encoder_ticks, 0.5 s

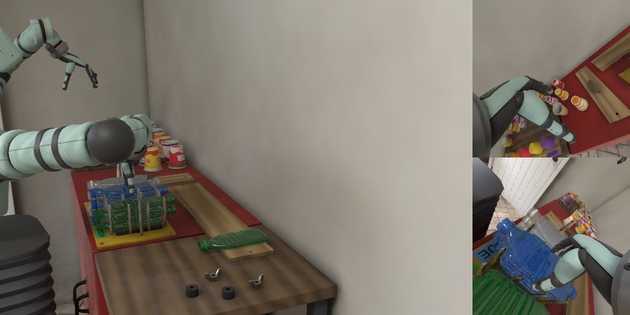R joints 89 81 -75 127 -86 54 149, 400 -137 95, 0 0 -100, 21 98 0, 45, tips 13 1 105, 13 81 106, 6 38 53. L joints 116 92 -56 120 141 -118 98, 398 249 341, 0 0 -100, -100 0 0, 81, tips 13 10 103, 18 -89 104, 3 -90 105. Torso joints 222. Base. Camera -54 -1397 506, 52 82 -25, 84 -54 -2
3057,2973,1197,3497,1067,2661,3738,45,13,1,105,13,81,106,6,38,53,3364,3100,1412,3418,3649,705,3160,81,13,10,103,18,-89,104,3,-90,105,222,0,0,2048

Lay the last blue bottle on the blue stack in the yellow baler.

3053,2970,1194,3499,1059,2655,3746,30,13,3,105,13,79,106,6,38,53,3364,3100,1412,3418,3649,705,3160,81,13,10,103,18,-89,104,3,-90,105,222,0,0,2048
